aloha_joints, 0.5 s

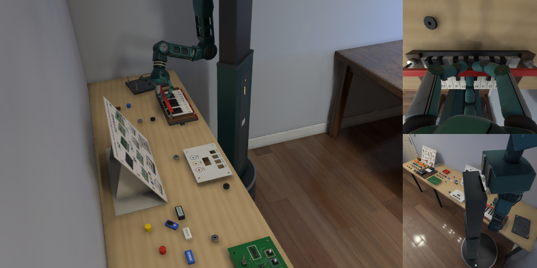R joints -55 -12 123 30 -85 136, 182 243 80, -3 -2 -100, 25 -97 1, 18, tips 0 -15 150, 12 7 150, -20 11 153. Torso joints 756. Base. Camera -739 1554 954, 39 -72 -58, -89 -45 -3
[-0.960, -0.211, 2.154, 0.521, -1.488, 2.367, 0.12, 0.000, -0.015, 0.150, 0.012, 0.007, 0.150, -0.020, 0.011, 0.153, 0.756, 0.000, 0.000, 0.000]

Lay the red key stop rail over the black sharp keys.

[-0.950, -0.176, 2.082, 0.534, -1.506, 2.370, 0.02, 0.000, -0.013, 0.149, 0.010, 0.005, 0.148, -0.010, 0.005, 0.148, 0.756, 0.000, 0.000, 0.000]
